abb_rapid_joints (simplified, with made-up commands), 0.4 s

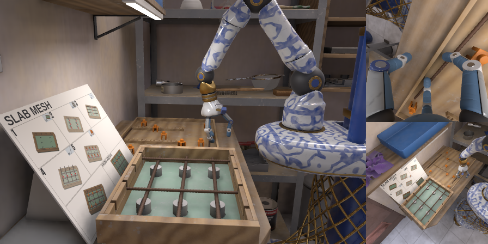R joints -10 31 -26 125 16 42 -25, 365 -77 30, -23 1 -97, 97 -4 -23, 72, tips 0 -44 147, 38 22 147, -38 22 147. Torso joints 526. Base. Camera 448 1049 390, 5 -96 -26, -100 -5 1
MoveAbsJ [-10.2,30.7,-26.2,124.9,15.8,41.5,-25.2], v10, fine, tool0;
g_MoveTo 72.1;
Set_thumb [0.0,-44.1,146.7];
Set_index [38.2,21.7,146.8];
Set_middle [-38.1,22.4,146.7];
Set_torso [526.2];
Set_base [0.0,0.0,0.0];

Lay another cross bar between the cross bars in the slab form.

MoveAbsJ [-9.7,33.0,-25.2,121.6,14.5,42.8,-27.2], v40, fine, tool0;
Set_thumb [0.0,-44.6,147.0];
Set_index [38.5,21.8,146.8];
Set_middle [-38.2,22.6,146.6];
Set_base [-0.1,0.0,0.0];
